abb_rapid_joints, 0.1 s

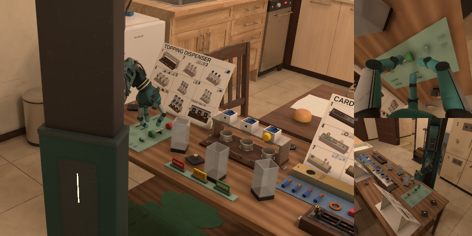R joints -8 -1 97 -44 -94 -87, 391 -44 77, 9 -6 -99, -4 100 -6, 40, tips 0 -33 152, 16 9 152, -29 17 152. Torso joints 779. Base. Camera -1170 -494 883, 88 19 -43, 24 -97 6
MoveAbsJ [-7.7,-1.3,97.0,-43.7,-94.0,-87.0], vmax, fine, tool0;
g_MoveTo 39.6;
Set_thumb [0.0,-32.8,152.0];
Set_index [16.0,9.2,152.1];
Set_middle [-28.7,16.6,152.4];
Set_torso [778.8];
Set_base [0.0,0.0,0.0];

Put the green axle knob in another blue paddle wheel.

MoveAbsJ [-7.8,-0.8,91.9,-43.3,-90.5,-83.6], vmax, fine, tool0;
g_MoveTo 40.0;
Set_index [16.2,9.8,151.5];
Set_middle [-28.7,17.0,152.4];
